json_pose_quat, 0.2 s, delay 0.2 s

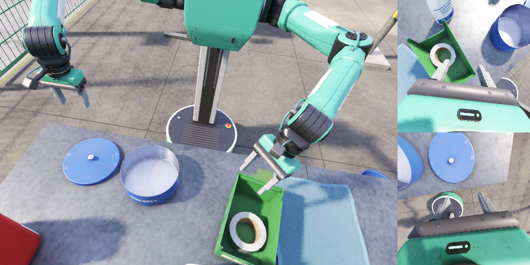R 658 -427 220, 0 1 -100, 0 -100 -1, 70. L 824 162 216, 29 -37 -88, -78 -62 0, 70. Camera 1125 0 755, -62 -1 -78, -14 99 9
{"right": {"position": [0.658, -0.427, 0.220], "rotation": [0.003, -1.000, -0.002, 0.000], "gripper": 0.070}, "left": {"position": [0.824, 0.162, 0.216], "rotation": [0.107, 0.874, -0.421, 0.218], "gripper": 0.070}}

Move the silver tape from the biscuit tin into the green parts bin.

{"right": {"position": [0.659, -0.427, 0.219]}, "left": {"position": [0.809, 0.161, 0.221], "rotation": [0.109, 0.874, -0.422, 0.216]}}
